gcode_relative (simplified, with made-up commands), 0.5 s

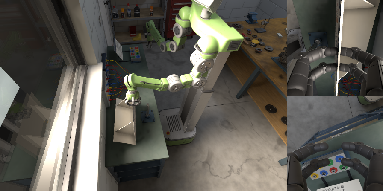R 259 -639 200, 0 1 -100, 36 93 0, 23, tips 18 -19 130, 18 19 130, -18 19 131, -18 -19 131. L 529 223 295, -1 1 -100, 100 -8 -1, 0, tips 18 13 129, 18 -2 128, -18 -2 129, -18 13 129. Base. Camera 549 914 1250, -8 -62 -78, -99 14 -1

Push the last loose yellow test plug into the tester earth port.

T1 G91 G1 X0.0 Y0.0 Z0.0 A0.0 B0.0 C0.0 S22.8
T2 G91 G1 X41.1 Y-6.9 Z-23.4 A0.1 B0.0 C-0.3 S0.0
